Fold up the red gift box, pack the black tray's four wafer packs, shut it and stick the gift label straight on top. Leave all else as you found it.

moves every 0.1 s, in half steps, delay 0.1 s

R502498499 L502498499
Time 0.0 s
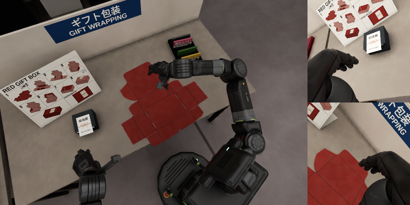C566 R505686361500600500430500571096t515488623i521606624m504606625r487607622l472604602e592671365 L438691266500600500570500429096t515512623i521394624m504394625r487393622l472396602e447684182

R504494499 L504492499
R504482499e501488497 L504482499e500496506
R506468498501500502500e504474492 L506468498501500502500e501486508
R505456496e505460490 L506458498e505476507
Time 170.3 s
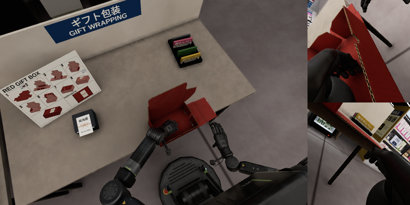C566 R593780316489585552483447583096t515469612i521624612m504624613r487625610l471620589e667713247 L523755314493599514414501449061t516492624i521417625m504414625r488414622l473411609e463686236

R489474536493500498500e503500514 Li500486499
R503446520489500498500e528484507 Li500486500
R514432510486492497500 Li500485500
R517430507483484495500t500502501i500497502m500498502r500498502l501498502
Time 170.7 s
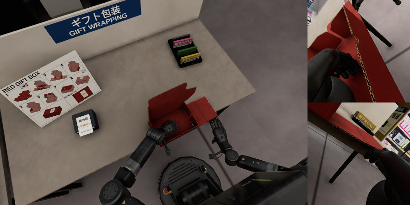C566 R593773320490588547482452586096t515469612i521624612m504624614r487625610l471620589e668712249 L523755314493599513414501449061t515492624i521416625m504414625r488414622l473411609e463686236

R517428507483474493500t500504502m500499500 Lt498501501i501484499
R517426507480464492500t500510506i500494503m500498501r500495503l501496504e584424580 Lt499502501
R511426507480456492500t501519509i500491504m500496501e580406605 Li501486498
R505426507481452490500t501528510i500486506m500494502e566394614 Lt500496500i500501500m500501500
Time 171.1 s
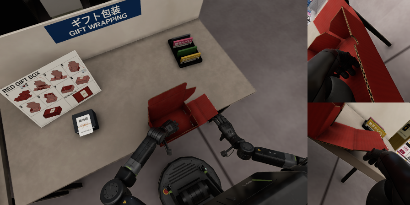C566 R597757320485594530457466584096t515480618i521617616m504618616r487620613l472616593e687696265 L523755314492599513414500449070t515494625i521404625m504414625r488414622l473411609e464686236

R498424505483450489500t502527507i500487505m500495502e551384618 Lt501485499i500509501m500503499
R494426506483450489500t501517503m500497501r500496503l500497503 Lt502473496i499517501m500506499
R484432508485450488500t500510501i500495502m500498501r500495504l500496504 Lt502467495i499521501m500507499
R472438510490454489500t500510500i500494503m500497502 Lt502473497i500520501m500504500
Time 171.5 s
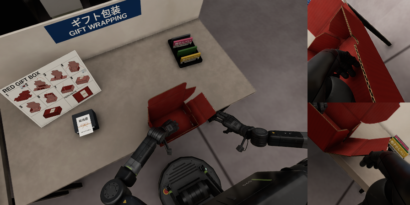C566 R596743320485598515430478568086t516506625i521604621m504611619r487617615l472614595e694678283 L523755314492599513414500449059t514486624i521404625m504419625r488414622l473411609e464686236

R465444510492456490500t500510500i500493503m500497502 Lt502495500i500518500m500499500
R460450512493458492500t499474496i500505501m500499504r500495503l499498502 Lt499524503i501507500m500494501r500501500l500502500
R453460512496458495500i500509499m499502503 Lt499527503i502506501m500493501r500499500l500500501
R449472512498458501500t499484499i500501502m500494505r500488504l500491505 Lt499531503
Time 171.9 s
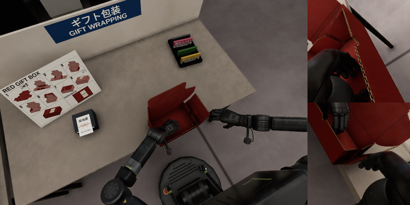C566 R590732321488599506411487544092t515499625i521604624m504607623r487612619l472609599e692667296 L524756315494599515414503449041t516470622i520411625m504417625r488414622l473413609e464687236

R445480511499460504500t500495499i500501500m500499503r500496502l501496503 Lt500532501i502506501r500499500
R443486512500460506500m500500501r500500501 Lt500532500
R443490514501462508500t500501500i500504499m500500499r500500501l500498501 Lt502529499i501506501
R448496516501464510500t500501500i500500501r500497500l500499500 Lt503517498
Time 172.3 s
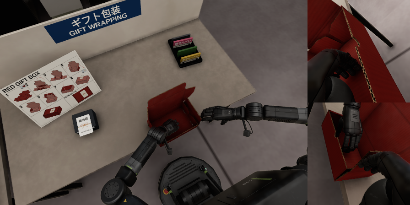C566 R579729323484599502403484515096t515488623i521604624m504606626r487607621l472605602e685669304 L524755315493599514414502448073t514500624i521411625m504414625r487413622l472411609e464686236

R453502517500464513500t500503501i500498501m500497500r500496500l500498501 Lt501500500i502509501
R457506517498466513500t500505501i500498500m500498500r500499500l500502499 Lt500487502i502511501
R460512514498472513500t500506501i500502499m500499500r500496500l500498501 Lt499483502i502512501
R461516510499476515500t500513502i500501500m500498500r500495500l500496503 Lt500482501i502513500
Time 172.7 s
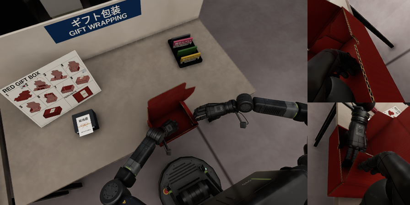C566 R569729326475597496404475491092t515493624i521596627m504603625r487604622l472603603e677674310 L523756315494599515414503448080t515507623i521409625m504414625r487413622l472411609e463686235

R462520507498480513500t500523502i500497500m500495500r500495500 Lt500482500i502514500
R465522504498484511500t501527501i500493501m500492501r500497500l500497502 Lt501482500i501515500
R469522503498488507500t501529497i500488501m500491500r500497500l500497502 Lt502484500i501516500
R473522503499490504500t501521496i500488500m500491500r500495500l500496502 Lt503486500i501517500
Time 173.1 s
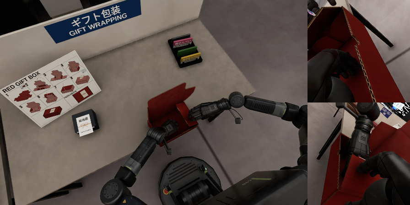C566 R562733326466594491409465478059t516519626i521590628m504596626r487598622l472599605e670681311 L523755315493599514415502448068t513495624i521409625m504414625r487413622l472411609e464686236

R478520504500494500500t499480499i500501497m500495500r500493500l501494503
R481520500501494497500t499477501i500501496m500494500r500490500l500493503 Lt504488500i501518500
R481516500502496495500t499479500i500505496m500498499r500495500 Li501519500
R482514502502496493500i500504497l500498501 Lt504491501i501519500
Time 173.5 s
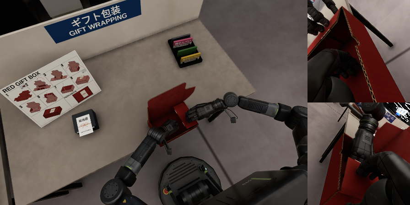C566 R557737326467594490410465473063t515509625i521586624m504587625r487588622l472590609e664686313 L524755315493599514414501448062t514489624i521411625m504414625r487413622l472411609e464686236

R484512504501496491500i500502501m500501500 Lt504493501i501519500
R486510503503496490500i500500502 Lt504495501
R490506501 Lt503498500i500515499
R496504499501498497500 Lt503500500i500513499
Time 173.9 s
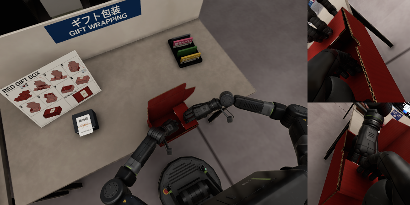C566 R555739327472595490409470470067t515506624i521589625m504588625r487588622l472590609e660687314 L524755315493599514414501448055t515486624i522418626m504414625r487413622l472411609e464686236

Lt503501500i500510499
Rm500500501 Lt503502501i500507500
Lt503503501i500506500
Lt503504501i500504501
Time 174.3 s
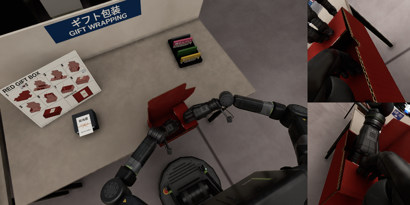C566 R555739327472595490410470470067t515506624i521588625m504588625r487588622l472590609e660687314 L524755315493599514414501449054t515487624i522421625m504414625r487413622l472411609e464686236

Lt504506501i500502501
Lt504507500i500501501
Lt504508500i500499501
Rm500499500 Lt504509500i500498501
Lt503509500i500496501
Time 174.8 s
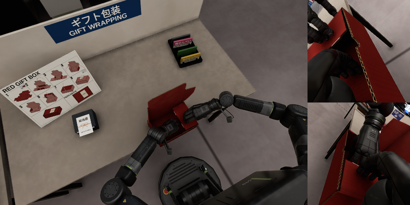C566 R555739327472595490410470470067t515506624i521588625m504588626r487588622l472590609e660687314 L524755315493599514414501449056t515489625i521421626m504414625r487413622l472411609e464686236

Lt503509500i500495501
Lt503509500i500494500
R494502502501498496500t500501500i500499500r500498500l500498500 Li500493500
R492506503501494491500t500507500i500497500m500498499 Lt502508499i501492500
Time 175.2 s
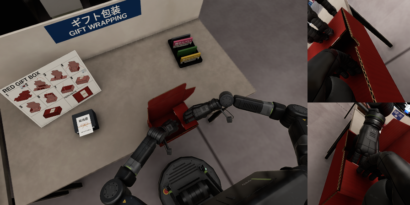C566 R555739327472596490409470469067t515506624i521588625m504588625r487588622l472590609e660687314 L524755314493599514414501449060t516492625i521419625m504414625r487413622l472411609e464686236

R488510502505490485500t501515499i500493500m500496499r500495500l500496500 Li501492500
R487516500508486476500t502526497i500486499m500493499 Lt501506500i501491501
R490520497510484469500t502525496i500485499m501491500r500495500l500496500 Lt500505500i501490501
R495528491506484470500t501518497i500491499m501494500r500495500l500495500e456488526
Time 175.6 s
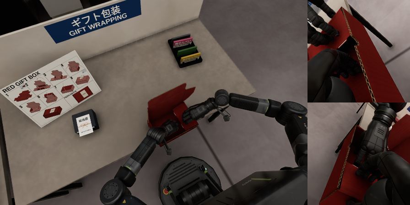C566 R555741327486599493409484461048t516518624i521579625m504582624r488583622l472585609e655686318 L523755314493599514414501449064t517495624i521418625m504414625r487413622l472411609e464686236

R499536485502484476500m500497500 Lt499502500i501489500
R500542483498488482500t500511499i500498500m499500500 Lt499501500i501488500
R500542483495492487500t502515498i500496500m500499500 Lt499500500i502487500
R501536485494496489500t504526493i500492499m500496499 Lt499500500i502486500
